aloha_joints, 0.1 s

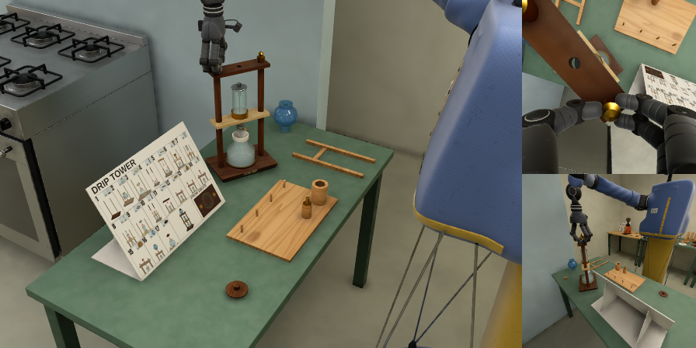R joints 110 29 -113 80 -80 19 36, 902 -215 394, -1 0 -100, -23 97 1, 14, tips 0 -19 158, 15 18 160, -15 18 159. Torso joints 747. Base. Camera 11 1191 1136, 38 -73 -57, -89 -46 0
[1.912, 0.499, -1.967, 1.395, -1.399, 0.334, 0.636, 0.09, 0.000, -0.019, 0.158, 0.015, 0.018, 0.160, -0.015, 0.018, 0.159, 0.747, 0.000, 0.000, 0.000]

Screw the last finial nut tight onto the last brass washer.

[1.888, 0.506, -1.920, 1.387, -1.437, 0.313, 1.059, 0.00, 0.000, -0.012, 0.155, 0.015, 0.012, 0.157, -0.015, 0.012, 0.157, 0.746, 0.000, 0.000, 0.000]
